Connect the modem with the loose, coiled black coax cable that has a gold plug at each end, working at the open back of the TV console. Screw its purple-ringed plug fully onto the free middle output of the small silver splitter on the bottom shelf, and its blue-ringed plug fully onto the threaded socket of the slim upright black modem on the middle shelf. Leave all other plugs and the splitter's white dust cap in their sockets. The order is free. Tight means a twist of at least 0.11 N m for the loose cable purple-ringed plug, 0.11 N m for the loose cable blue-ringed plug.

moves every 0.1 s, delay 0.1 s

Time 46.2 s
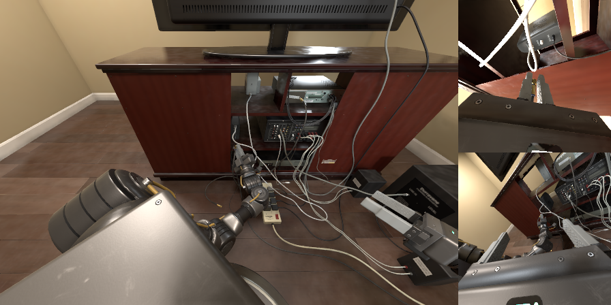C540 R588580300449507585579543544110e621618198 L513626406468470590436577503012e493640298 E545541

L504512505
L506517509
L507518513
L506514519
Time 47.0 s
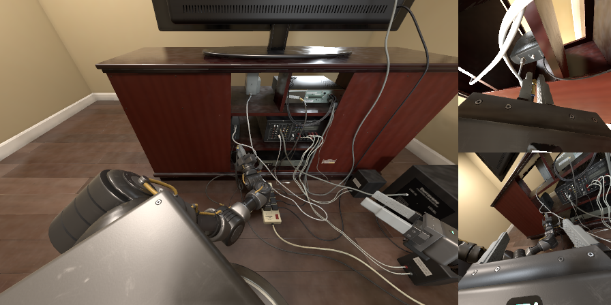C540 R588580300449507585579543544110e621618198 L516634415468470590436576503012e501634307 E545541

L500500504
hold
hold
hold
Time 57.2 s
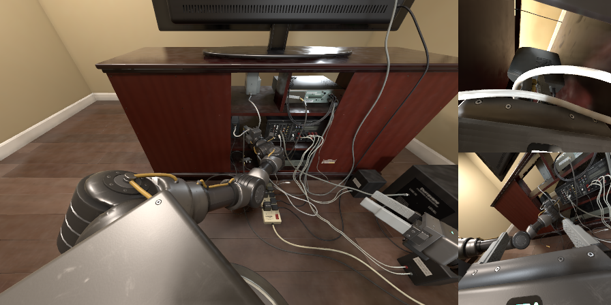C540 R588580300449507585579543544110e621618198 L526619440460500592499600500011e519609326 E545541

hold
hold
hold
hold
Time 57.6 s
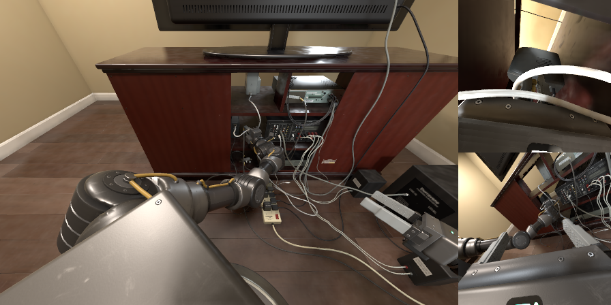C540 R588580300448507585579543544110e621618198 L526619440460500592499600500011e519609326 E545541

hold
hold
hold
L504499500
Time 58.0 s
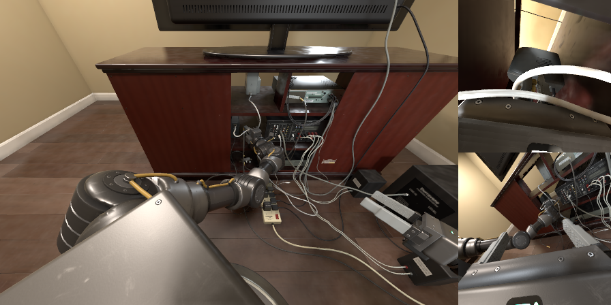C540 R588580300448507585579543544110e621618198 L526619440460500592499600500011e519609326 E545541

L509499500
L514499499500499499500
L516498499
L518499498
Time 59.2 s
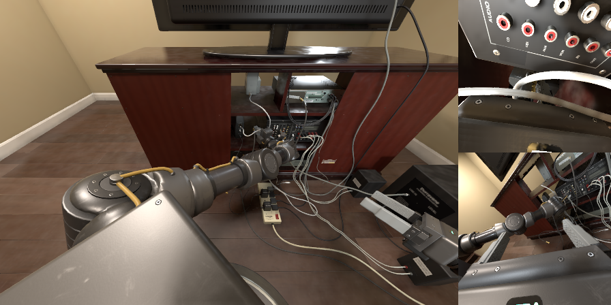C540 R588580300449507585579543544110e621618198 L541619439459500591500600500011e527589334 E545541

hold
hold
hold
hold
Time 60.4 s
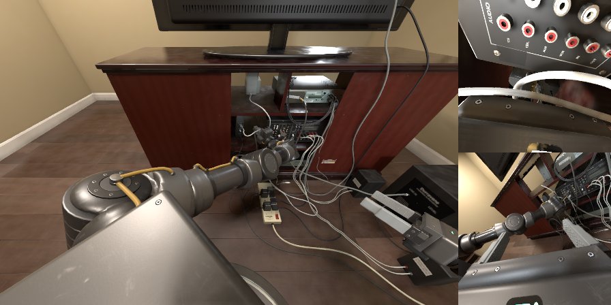C540 R588580300449507585579543544110e621618198 L541619439459500591500600500011e527589334 E545541

hold
hold
hold
hold
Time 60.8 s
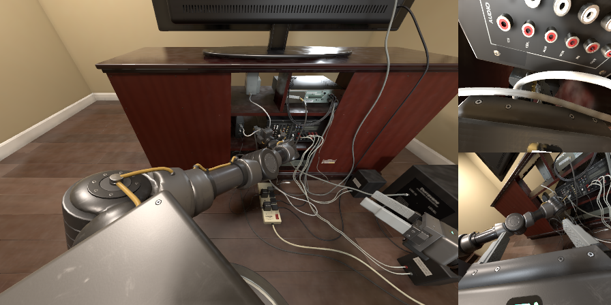C540 R588580300449507585579543544110e621618198 L541619439459500591500600500011e527589334 E545541

hold
hold
hold
hold
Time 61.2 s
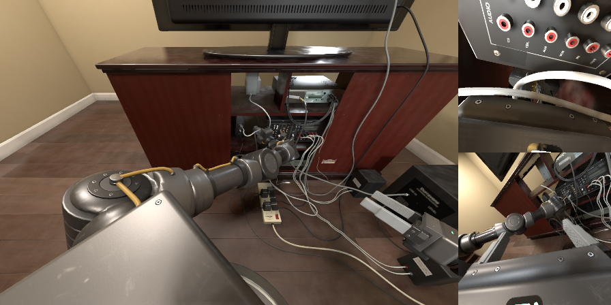C540 R588580300449507585579543544110e621618198 L541619439459500591500600500011e527589334 E545541

L504499499500501500500
L508500498500503500500
L513500497500505500500
L516500496500505500500
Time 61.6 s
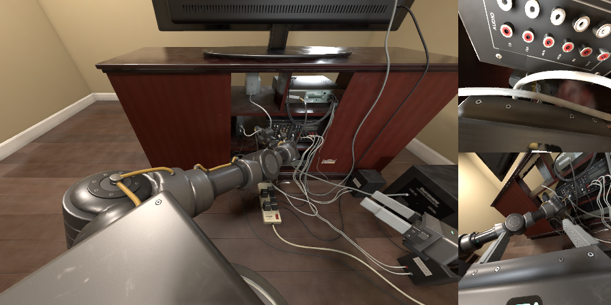C540 R588580300449507585579543544110e621618198 L543619438462500592500600500011e527589334 E545541

L517500493500506500500
L515501491500506500500
L511505485500505500500e501527478
L507507479500503498500
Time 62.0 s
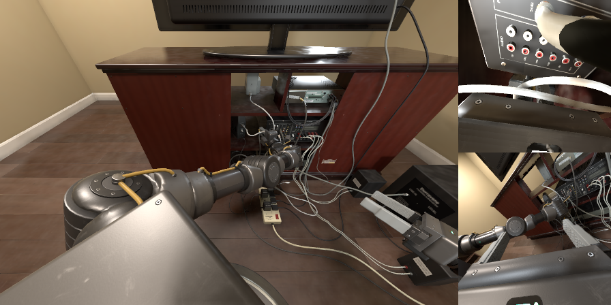C540 R588580300449507585579543544110e621618198 L549620436469500595500600500011e529591331 E545541

L504510472500503497500
L499511470500502495500
L494513466499501495500
L489514465499499494500
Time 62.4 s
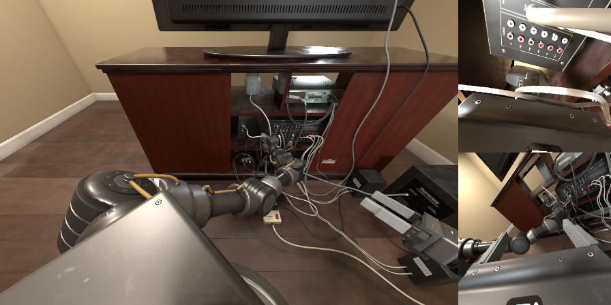C540 R588580300448507585579543544110e621618198 L550624425473503596505600499011e526608319 E545541

L486515464500499493500
L486515465500499493500
L488512471500499495500e486523476
L492509478499499496500e488515487
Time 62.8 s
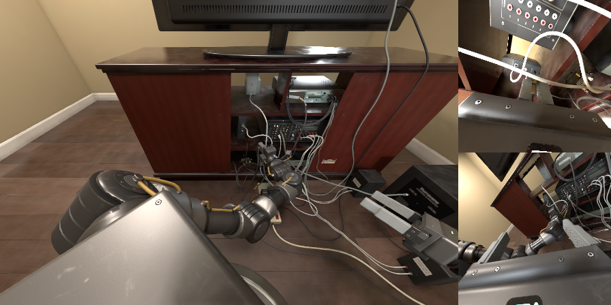C540 R588580300448507585579543544110e621618198 L545630411472506596514599498011e520621305 E545541

L495505488
hold
hold
hold
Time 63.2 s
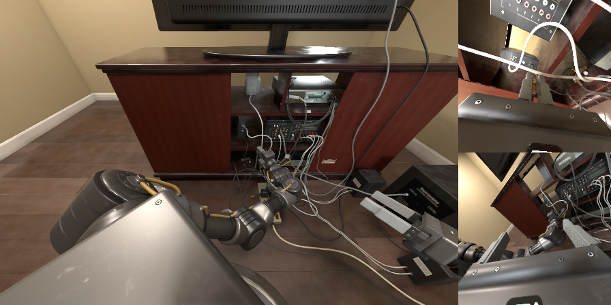C540 R588580300448507585579543544110e621618198 L543631407471508596517599497011e517625301 E545541

hold
hold
R501496500e500496500 L500496500e500497500
R501489500e500489500 L500489500e500490500
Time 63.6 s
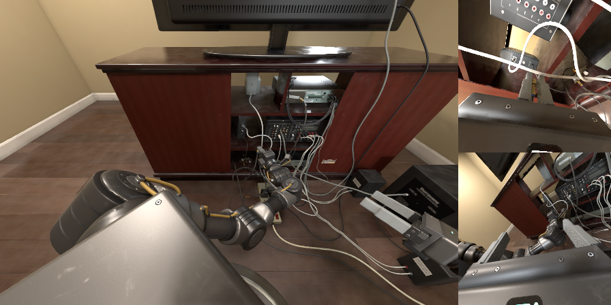C540 R588580300448507585579543544110e621618198 L543631407471508596517599497011e517625301 E545541

R500480500e501481500 L500480500e500482500
R499475500e501476501 L500475500e500478500
R500474500e501475501 L500474500e500477500
R500478500e499478499 L500478500e500477500
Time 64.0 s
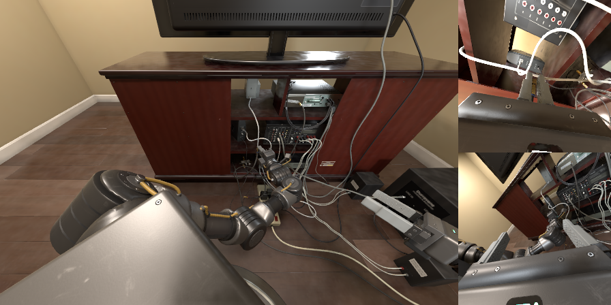C541 R587579307448507585578543544110e621619205 L541631413471508595517599497011e516627308 E545541

R500486500e498484498 L500486500e500482500
hold
hold
hold
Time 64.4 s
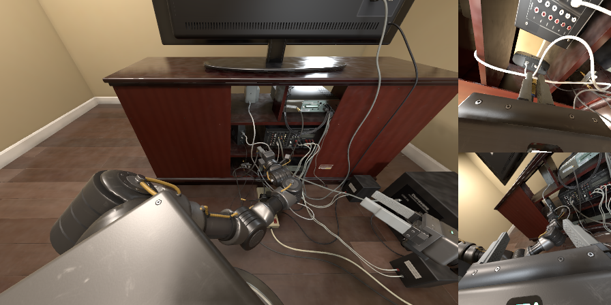C542 R587582303447507585578543545110e622620201 L540634409470508595517599497011e516627303 E545541

hold
hold
hold
hold
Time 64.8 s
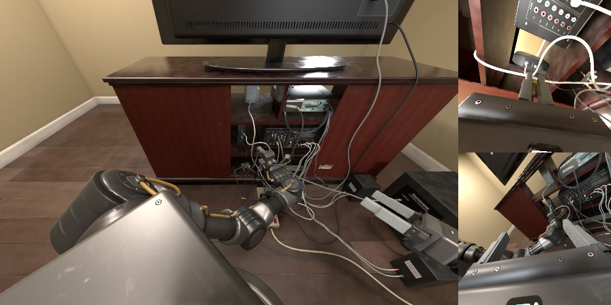C542 R587582303447507585578543545110e622620201 L540633409470508595517599497011e516627303 E545541

hold
hold
L497500498503500492500e494505499
L494501496505501483500
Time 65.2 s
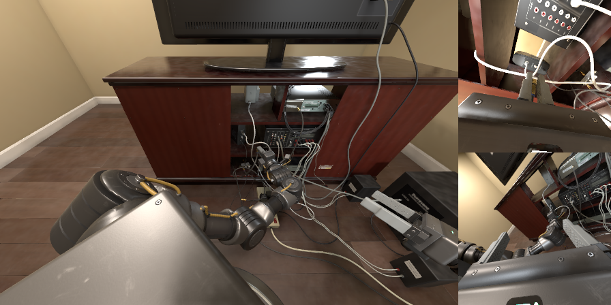C542 R587582303447507585578543545110e622620201 L540633409470508595517598497011e516627303 E545541

L492502494508501475500e483514494
L490502494509501470500e479515496
L490503494509502467500e479515494
L490503495509502465500e481514490
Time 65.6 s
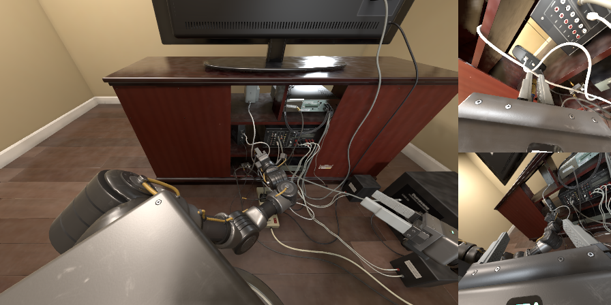C542 R587582303447507585578543545110e622620201 L537634407474507596550586507011e510632301 E545541

L490502495509502465500e480514493
L489502496508502466500e480513494
L489503496508502465500
L490502497507502465500
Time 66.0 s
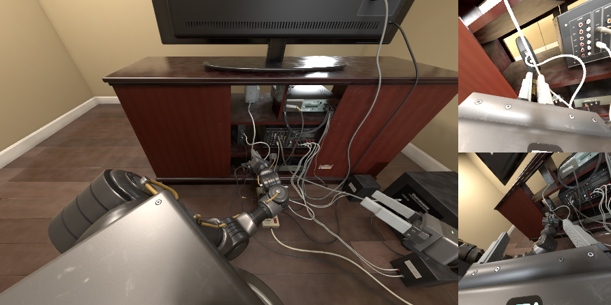C542 R587582303447507585578543545110e622620201 L533635405480506598583553514011e503637298 E545541

L490502498507502465500e481510495
L490502499506502465500e479510498
L489503500506503465500
L490503501505503465500
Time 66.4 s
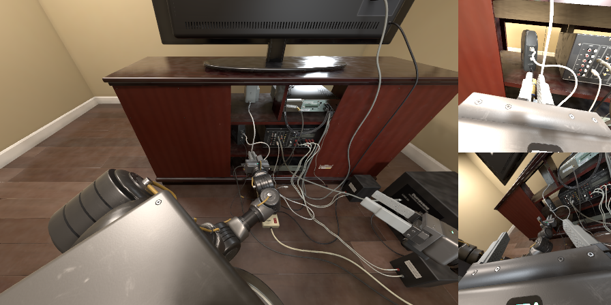C542 R587582303447507585578543545110e622620201 L529636404485505599599508514011e496641295 E545541

L489503501504503464500
L490502502504502464500
L490502502503502464500
L490503503503503465500
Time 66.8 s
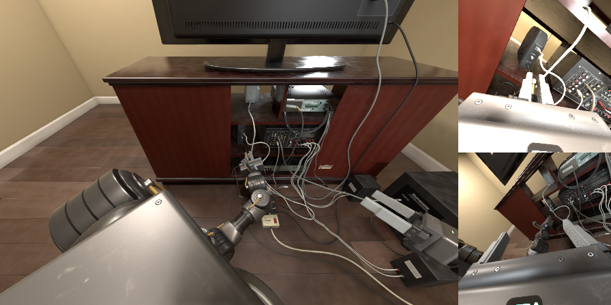C542 R587582303447507585578543545110e622620201 L525637405491505599591460510011e491644291 E545541

L490503504503503465500
L489503505502503464500
L489502506501503464500
L489502506501503464500
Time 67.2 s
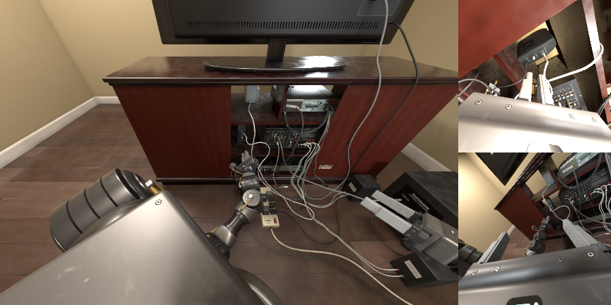C542 R587582303447507585578543545110e622620201 L521639406497504600563422505011e487646288 E545541

L489502507501503464500
L490503507500503466500
L492502507499503471500
L494501505499502479500
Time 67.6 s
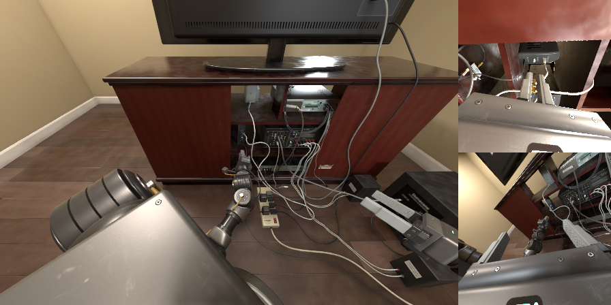C542 R587582303447507585578543545110e622620201 L517640409502503600521402502011e484647287 E545541

L497500503500501488500
hold
L500500500500500499500
L500500500
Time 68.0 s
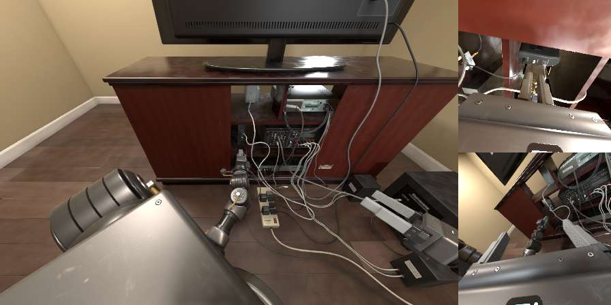C542 R587582303447507585578543545110e622620201 L516640410504503600506400502011e483647286 E545541

hold
hold
hold
L501500509500499500500
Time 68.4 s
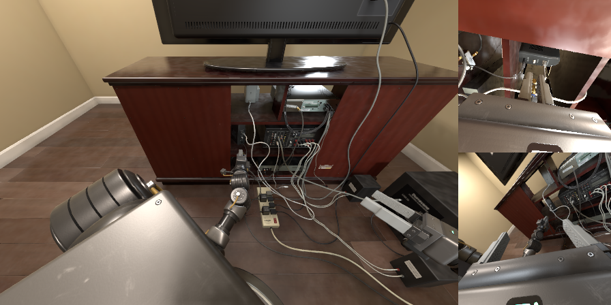C542 R587582303447507585578543545110e622620201 L516640410504503600506400503011e483647286 E545541

L503500520
L504501532500498500500
L505501538500497500500
L505501538500497500500
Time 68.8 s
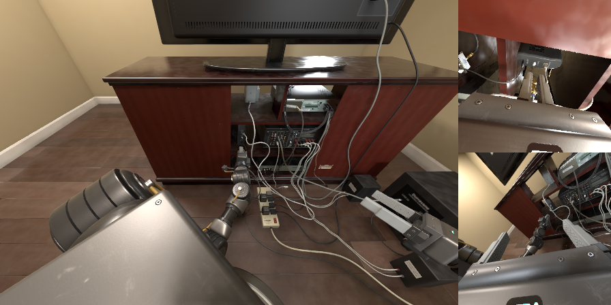C542 R587582303447507585578543545110e622620201 L517640419502503600506400502011e485645292 E545541

L504501533500497500500
L503501529500496500500
L503500526499496500500
L503500520499497500500
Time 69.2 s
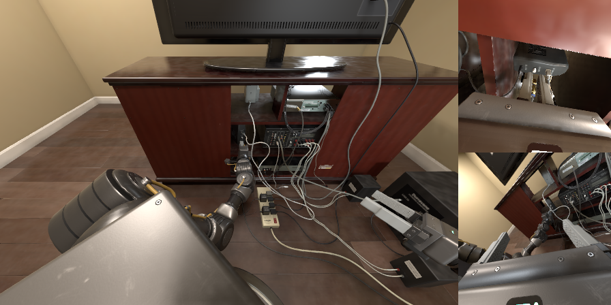C542 R587582303447507585578543545110e622620201 L518641432497502600506400502011e491641305 E545541

L501500514500498500500
L500500508
hold
hold
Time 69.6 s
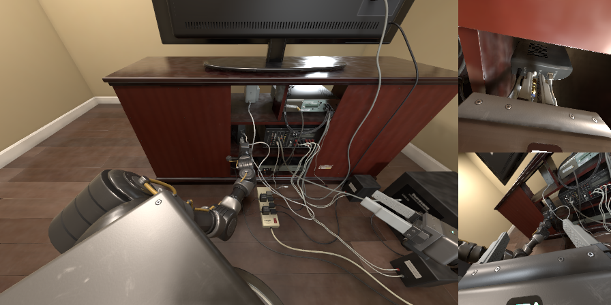C542 R587582303447507585578543545110e622620201 L519641437495502600506400503011e494637311 E545541

hold
hold
hold
hold
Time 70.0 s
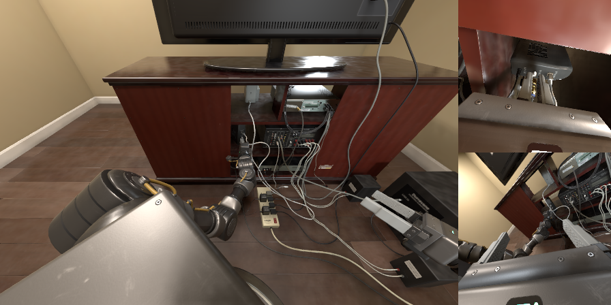C542 R587582303447507585578543545110e622620201 L519641437495502600506400503011e494637311 E545541

hold
hold
hold
hold
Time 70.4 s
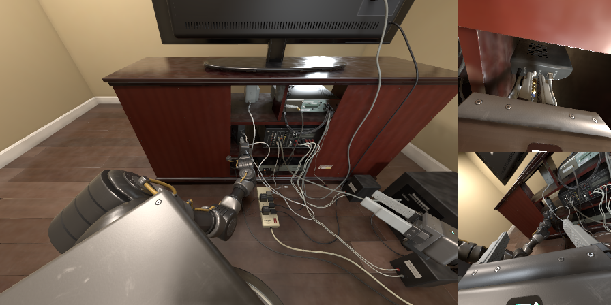C542 R587582303447507585578543545110e622620201 L519641437495502600506400503011e494637311 E545541

hold
hold
L502499502500501500500
L504499505500503500500
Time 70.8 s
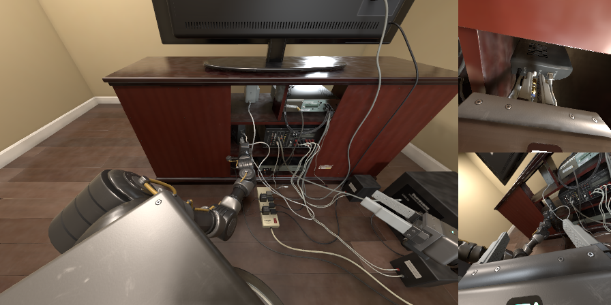C542 R587582303447507585578543545110e622620201 L519641437495502600506400503011e494637311 E545541

L505499507500504500500
L504500507500505500500e491500508
L503500506e491500507
L500500506500503500500
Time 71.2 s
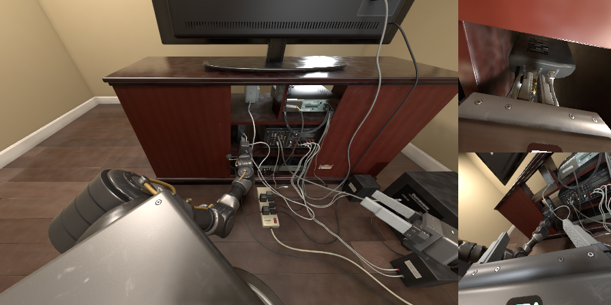C542 R587582303447507585578543545110e622620201 L520641439500502600506400502011e492637313 E545541

hold
hold
hold
L499499501
L499499503
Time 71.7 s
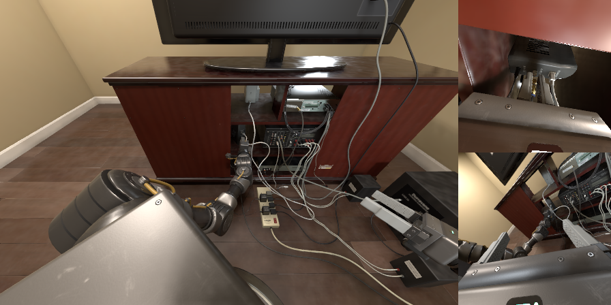C542 R587582303447507585578543545110e622620201 L520641440502502600506400502011e490637315 E545541

L498499504
hold
L499500503
L499500503
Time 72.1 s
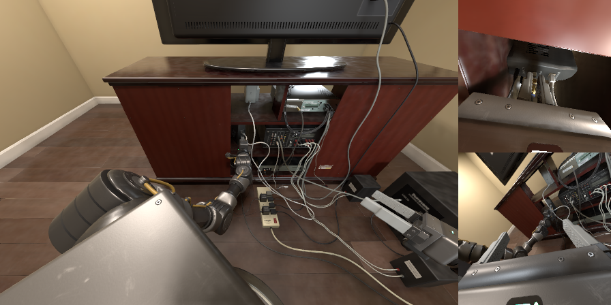C542 R587582303447507585578543545110e622620201 L520641442502502600506400502011e490636316 E545541

L499500503
L499500502
L499499502
L499499502499500501500
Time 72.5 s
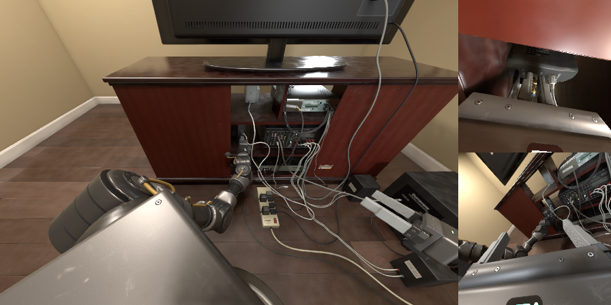C542 R587582303447507585578543545110e622620201 L520641443502502600506400502011e490636317 E545541

L499499501497500507500
L500499500494500513500
L500499500492500517500
L500499501491500519500
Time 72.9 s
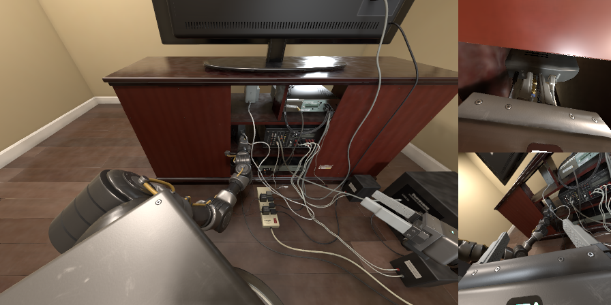C542 R587582303447507585578543545110e622620201 L519641443502506600515401506011e490636318 E545541

L500499501492499519500
L500499500492499519500
L500499500492500517500
L500499499493500515500
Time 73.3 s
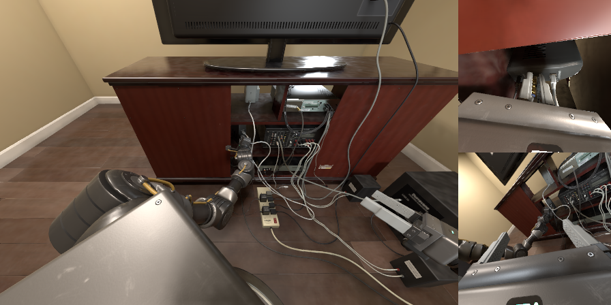C542 R587582303447507585578543545110e622620201 L519640443498518598539409517011e490634320 E545541

L502499497496500510500
L503499494498500505500
L504499492
L504500491
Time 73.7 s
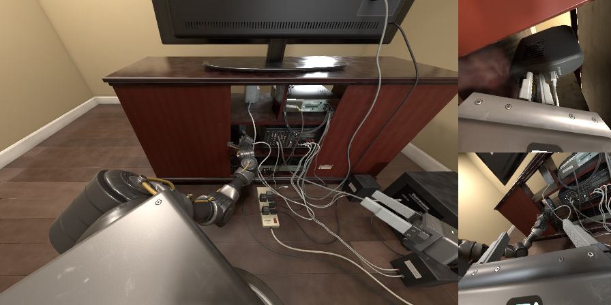C542 R587582303447507585578543545110e622620201 L520640442495524597552418523011e491633321 E545541

L503501494500499500500
hold
hold
hold
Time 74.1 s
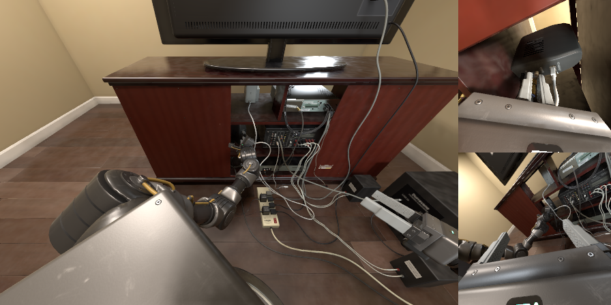C542 R587582303447507585578543545110e622620201 L521640440495524597552418524011e492634320 E545541

L500499500502500496500
L501500501504499492500
L502500501506499488500
L502501501507499485500
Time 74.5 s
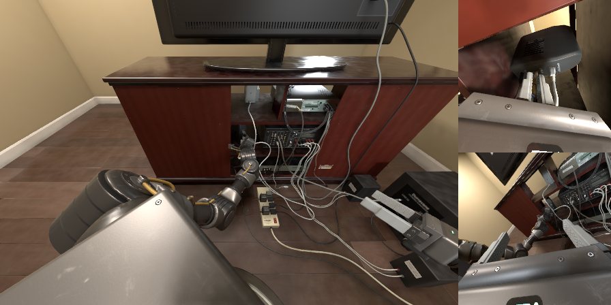C542 R587582303447507585578543545110e622620201 L521640440495521598546414521011e492634319 E545541

L502501501508498483500
L502501501508498482500
L503500501508498483500
L502500501508498484500
